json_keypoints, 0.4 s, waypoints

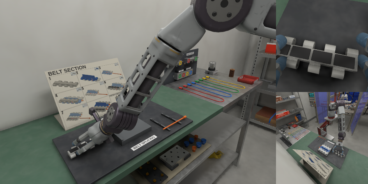R 743 -563 45, 30 -68 -67, -92 -40 1, 103, tips 18 -60 146, 18 59 147, -18 63 145, -18 -64 145. Base. Camera 841 39 490, -44 -81 -39, -87 49 -3
{"arm": {"points": [707.2, -481.2, 125.8, 798.8, -538.3, 45.1, 686.7, -587.7, 45.8], "thumb": [18.4, -59.7, 146.4], "index": [18.4, 58.8, 147.0], "middle": [-18.4, 63.3, 145.1], "ring": [-18.4, -64.2, 144.9]}, "base": [0.0, 0.0, 0.000]}

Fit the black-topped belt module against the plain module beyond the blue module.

{"arm": {"points": [662.6, -479.3, 165.8, 754.0, -536.4, 85.2, 642.2, -585.7, 85.8], "thumb": [18.4, -59.2, 146.3], "index": [18.4, 59.2, 147.0], "middle": [-18.4, 47.8, 148.6], "ring": [-18.4, -47.9, 148.3]}, "base": [0.3, 0.1, -0.001]}
